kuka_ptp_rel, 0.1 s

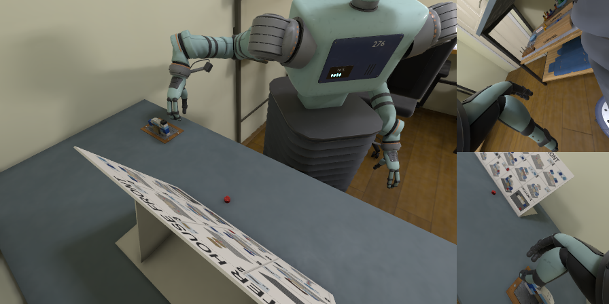R joints -57 11 77 141 107 -84 18, 69 -512 894, 1 0 -100, 86 -52 1, 26, tips 13 20 104, 20 59 105, 5 59 105. L joints -42 14 -13 120 5 -33 20, 174 251 571, -1 0 -100, -100 0 1, 81, tips 13 10 103, 18 -89 104, 3 -90 105. Torso joints 177. Base. Camera 692 -418 1286, -73 6 -68, 12 99 -4

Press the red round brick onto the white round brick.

R: PTP_REL {A1 1.20, A2 0.92, A3 0.42, A4 -0.84, A5 5.09, A6 -3.28, A7 -5.55}
R: GRIP(25.9)
L: PTP_REL {A1 -0.02, A2 -0.01, A3 0.00, A4 0.09, A5 0.01, A6 -0.08, A7 0.01}
